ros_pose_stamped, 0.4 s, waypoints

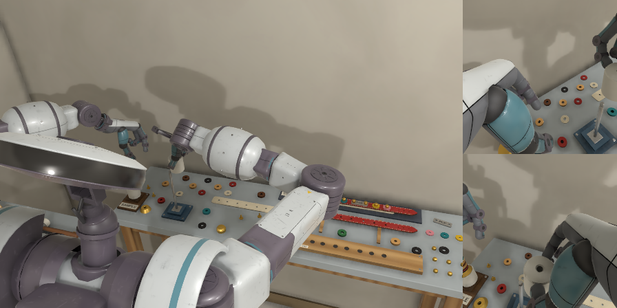R 745 169 1085, 1 43 -90, 100 -1 1, 27, tips 23 24 135, 25 89 135, 9 55 80. L 766 336 1082, -8 -28 -96, -97 25 0, 29, tips 21 -24 153, 22 -92 155, 9 -54 93. Camera -344 -437 1934, 78 28 -57, 29 -95 -7
right_pose: {position: {x: 0.7449, y: 0.1686, z: 1.0846}, orientation: {x: -0.692, y: -0.688, z: -0.158, w: 0.153}}
right_gripper: {position: 0.0274}
right_thumb: {thumb_x: 0.0234, thumb_y: 0.0244, thumb_z: 0.1354}
right_index: {index_x: 0.0249, index_y: 0.0891, index_z: 0.1346}
right_middle: {middle_x: 0.0087, middle_y: 0.0552, middle_z: 0.0796}
left_pose: {position: {x: 0.7663, y: 0.3363, z: 1.0818}, orientation: {x: 0.607, y: -0.781, z: 0.087, w: 0.116}}
left_gripper: {position: 0.0287}
left_thumb: {thumb_x: 0.0214, thumb_y: -0.0240, thumb_z: 0.1531}
left_index: {index_x: 0.0221, index_y: -0.0920, index_z: 0.1549}
left_middle: {middle_x: 0.0088, middle_y: -0.0541, middle_z: 0.0929}

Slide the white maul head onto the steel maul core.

right_pose: {position: {x: 0.7455, y: 0.2019, z: 1.0757}, orientation: {x: -0.690, y: -0.687, z: -0.166, w: 0.159}}
right_gripper: {position: 0.0118}
right_thumb: {thumb_x: 0.0254, thumb_y: 0.0344, thumb_z: 0.1323}
right_index: {index_x: 0.0259, index_y: 0.0793, index_z: 0.1317}
right_middle: {middle_x: 0.0087, middle_y: 0.0562, middle_z: 0.0786}
left_pose: {position: {x: 0.7661, y: 0.3366, z: 1.0817}, orientation: {x: 0.607, y: -0.781, z: 0.088, w: 0.116}}
left_gripper: {position: 0.0285}
left_thumb: {thumb_x: 0.0216, thumb_y: -0.0244, thumb_z: 0.1531}
left_index: {index_x: 0.0223, index_y: -0.0923, index_z: 0.1549}
left_middle: {middle_x: 0.0088, middle_y: -0.0543, middle_z: 0.0924}
